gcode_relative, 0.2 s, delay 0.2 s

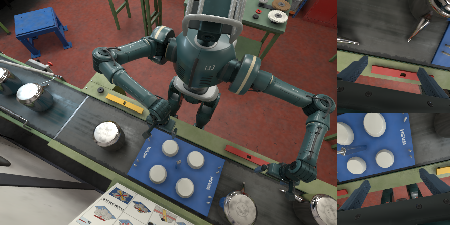R 417 -27 243, 0 0 -100, 0 -100 0, 110. L 367 510 140, 1 -1 -100, -1 -100 1, 110. Base. Camera 641 110 965, -40 -18 -90, -44 90 1

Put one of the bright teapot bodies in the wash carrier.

T2 G91 G1 X5.8 Y-0.3 Z-15.6 A-0.2 B-6.9 C-3.4 S71.8
